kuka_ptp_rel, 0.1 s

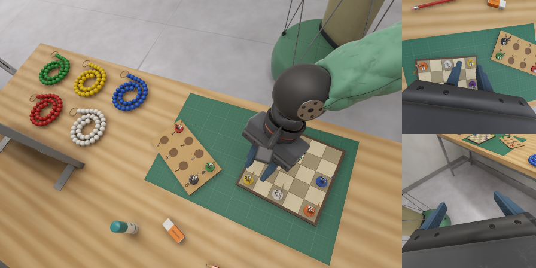R joints 42 27 -24 118 -83 89 -37, 654 -40 145, -12 85 -52, 98 19 9, 110. L joints -28 110 15 95 -91 53 42, 772 731 92, 42 18 -89, 39 -92 0, 33. Torso joints 521. Camera 847 858 607, 2 -45 -89, -92 34 -19

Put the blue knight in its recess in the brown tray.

L: PTP_REL {A1 3.95, A2 -2.86, A3 -1.78, A4 1.16, A5 -1.73, A6 2.15, A7 -1.16}
